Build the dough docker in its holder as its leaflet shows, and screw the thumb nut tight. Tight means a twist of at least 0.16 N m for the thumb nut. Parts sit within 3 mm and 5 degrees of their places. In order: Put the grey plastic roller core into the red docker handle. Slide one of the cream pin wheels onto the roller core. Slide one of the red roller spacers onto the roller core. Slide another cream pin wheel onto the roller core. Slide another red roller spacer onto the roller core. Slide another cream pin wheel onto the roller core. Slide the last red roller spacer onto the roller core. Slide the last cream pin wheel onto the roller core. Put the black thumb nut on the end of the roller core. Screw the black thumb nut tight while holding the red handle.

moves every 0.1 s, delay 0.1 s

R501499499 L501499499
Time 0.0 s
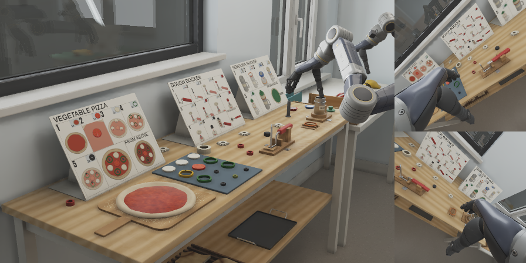C517 R670600783500600500419500559096t515488623i521606624m504606625r487607622l472604602e756586794 L598603693500600500581500442096t515512623i521394624m504394625r487393622l472396602e620593611

R501497499 L501497499
R501491499e499492500 L501491500e500492501
R501483499e500483500 L501483500e500483501
R501477499e500477500 L501477499e500477500
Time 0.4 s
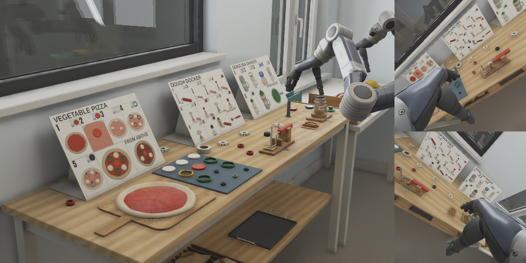C517 R670597783500600500419500559096t515488623i521606624m504606625r487607622l472604602e755585794 L598600693500600500581500442096t515512623i521394624m504394625r487393622l472396602e620591611

R502473499e498476500 L502473499e499475501
R502473500e498476500 L501473499e499476502
R501476500e499478500 L501476499e499478502
R500481500e499481500 L501481499e500482501
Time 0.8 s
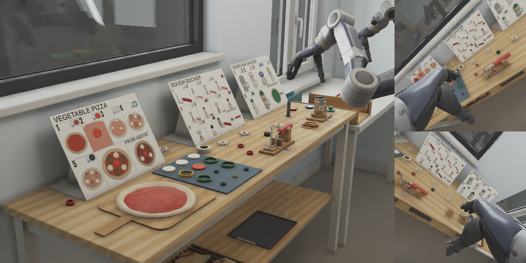C517 R670584783500600500419500559096t515488623i521606624m504606625r487607622l472604602e755571794 L598588693500600500581500441096t515512623i521394624m504394625r487393622l472396602e620578611

R500481499e499482500 L501481500e500481501
R501481499e499481500 L501481500e500480500
R502485499e501484500 L501485499e501484499
R502492499e501491500 L501492499
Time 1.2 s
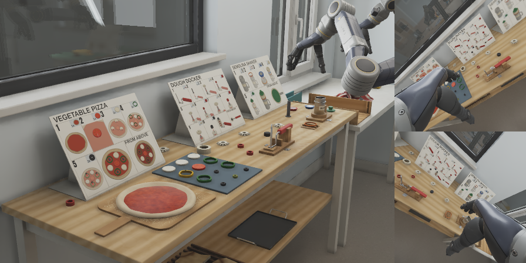C517 R670578783500600500419500559096t515488623i521606624m504606625r487607622l472604602e755565794 L598581693500600500581500442096t515512623i521394624m504394625r487393622l472396602e620572611

R501498499 L501498499
hold
hold
hold
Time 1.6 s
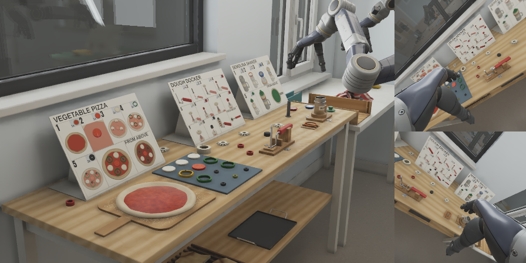C517 R670577783500600500419500559096t515488623i521606624m504606625r487607622l472604602e756563794 L598580693500600500581500442096t515512623i521394624m504394625r487393622l472396602e620570611

hold
Li499500500m500505500r500501500
Li497500500m500529496r500518501l500505503
Li496500500m501553477r501548490l503533506
Li496500500m502551460r502562461l507560489
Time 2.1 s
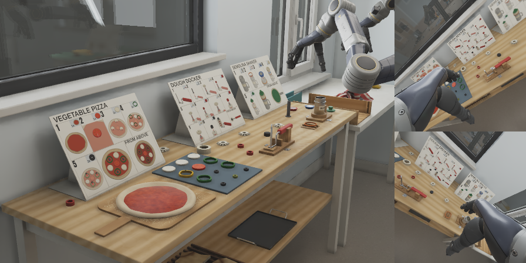C517 R670577783500600500419500559096t515488623i521606624m504606625r487607622l472604602e756563794 L598580693500600500581500442096t515512623i520394624m504404625r488398622l472397603e620570611

Li497500500m502530456r502542450l507556460
Lr501516459l502528455
Ll500503472
Ll500499493
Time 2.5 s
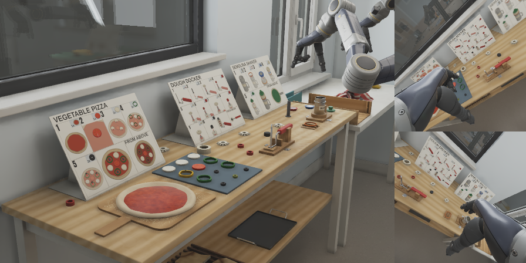C517 R670577783500600500419500559096t515488623i521606624m504606625r487607622l472604602e756563794 L598580693500600500581500442071t515512623i516395624m506456577r490459573l479463571e620570611

Lm500500499r501500498l501500498
Ri499500500m500495500r500499500 Ll501500498
Ri497500500m500471496r500482501l500495503 Lr500500499
Ri495500500m501447477r501452490l503467506 Ll500500498
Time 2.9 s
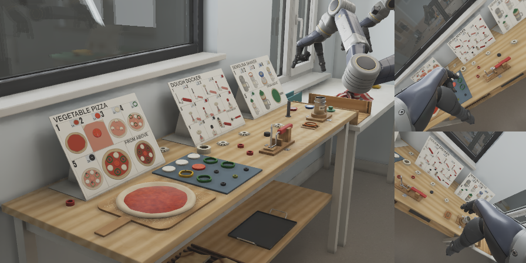C517 R670577783500600500419500559096t515488623i520606624m504602625r487605622l472604602e756563794 L598580693500600500581500442071t515512623i515396624m506456575r490460567l479461562e620570611

Rm502448460r502438461l507440489
Ri497500500m502470456r502458450l507444460
Rr501484463l502472455
Rm500499489r501498482l501495473
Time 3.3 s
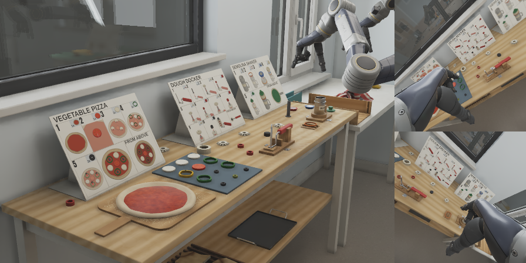C517 R670577783500600500419500559071t515488623i516605624m506544581r489541578l479538579e756563794 L598580693500600500581500442071t515512623i515396624m506456575r490460566l478461560e620570611

Rm500500497
Rr500500495l501500498
Rr500500498l501500498 B504502500
B511505500
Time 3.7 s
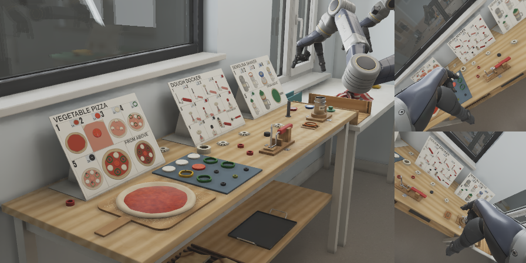C517 R670577783500600500419500559072t515488623i515605624m506544575r490540567l479538563e756563794 L598580693500600500581500442071t515512623i515396624m506456575r490460566l478461560e620570611

Rr500500499l500500498 B519509500
B527512501
B535516501
Rl500501499 B541518501
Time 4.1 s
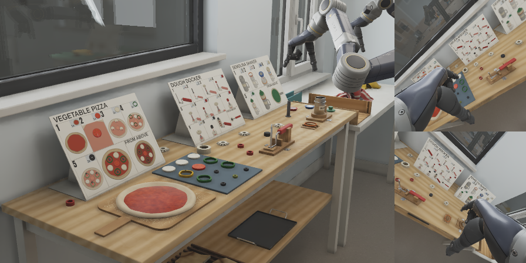C517 R660576785500600500419500558072t515488623i515605624m506544575r490540566l479538560e747563796 L589579695500600500581500442071t515512623i515396624m506456575r490460566l478461560e612570613

B545521501
B548522501
B551523501
B552524501
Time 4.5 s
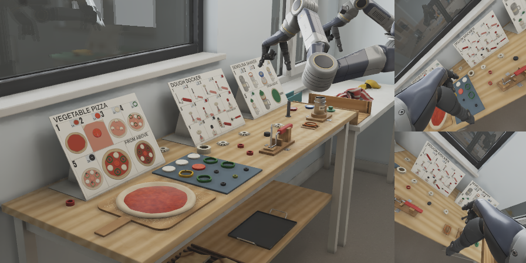C517 R634577790500600500419500558072t515488623i515605624m506544575r490540566l479539560e719563801 L563580699500600500581500442071t515512623i515396624m506456575r490460566l478461560e585570617

B552524501
B551523501
B548521502
B543519501
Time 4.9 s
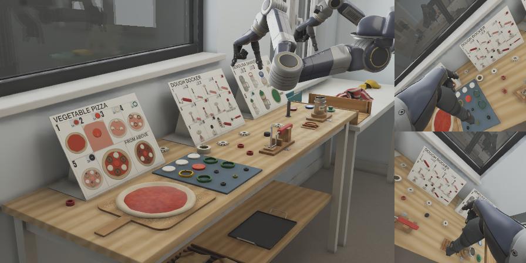C517 R609577795500600500418500558072t515488623i515605624m506544575r490540566l479539560e695563806 L538580704501600500582499442071t515512623i515396624m506456575r490460566l478461560e561570621

B537517501
B531515501
B523511501
B516507500
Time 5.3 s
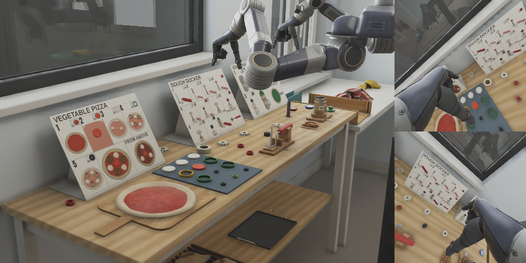C517 R593577797500600500418500558072t515488623i515605624m506544575r490540566l479539560e679563809 L522580706501600500582500442071t515512623i515396624m506456575r490460566l478461560e546570624

hold
hold
hold
hold
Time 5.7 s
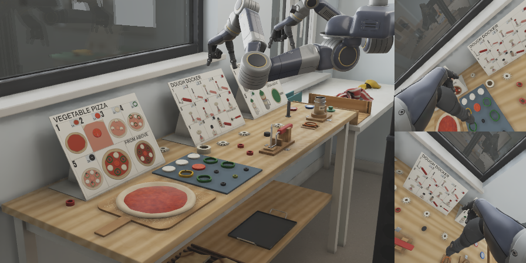C517 R592577797500600500418500558072t515488623i515605624m506544575r490540566l479539560e677563809 L521580706500600500582500442071t515512623i515396624m506456575r490460566l478461560e544570624

hold
hold
R501507506499502501500t500505501i500490501
R507514514499503502500t500512501i500484501
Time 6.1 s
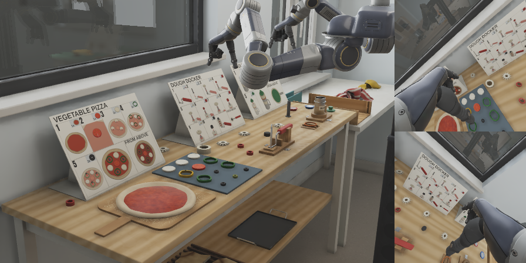C517 R592577798500600500418500558071t515488623i515605624m506544575r490540566l479539560e677563809 L521580707500600500582500442071t515512623i515396624m506456575r490460566l478461560e544570625

R511522523498505503500t500513501i500485501
R513528529498507503500t500513500i500487500
R513532532497508503500t500512500i500487500e526528493
R512534533497508504500t500513500i500488500e524527490
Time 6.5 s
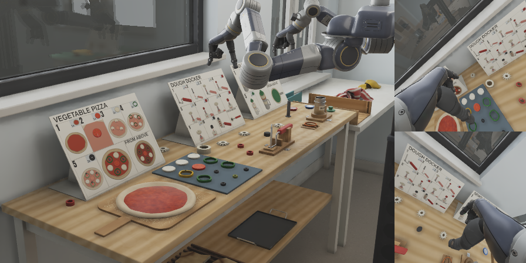C517 R597590811495600496425499566042t515506624i515582625m506544575r490540566l479539560e688575807 L521580706500600500582500442071t515512623i515396624m506456575r490460566l478461560e544570624

R512534534498508504500t500512500i500495500
R512533533498507504500t500499500
R513533533498507504500t500507500i501490499m500500499r500501499l500500499
R513533533497508504500t500501500i500498500m500499500r500501500l501500500
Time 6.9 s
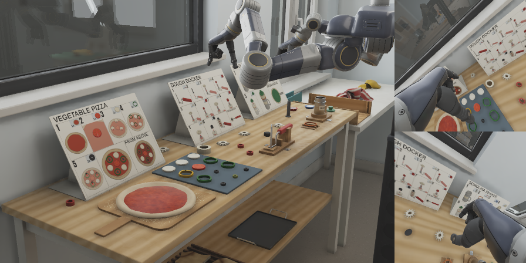C517 R601603824489599493432498573032t515513624i515576625m506544574r490540566l479539560e695585803 L521580707500600500582500442071t515512623i515396624m506456575r490460566l478461560e544570624

R513533533497508504500t500504500e510519488
R513534533498508504500t500507499i500496499e508517489 L501499499
R513533533498508504500t500502500i500501500e505517489
R512533533498508504500t500501500m500501500e501516490
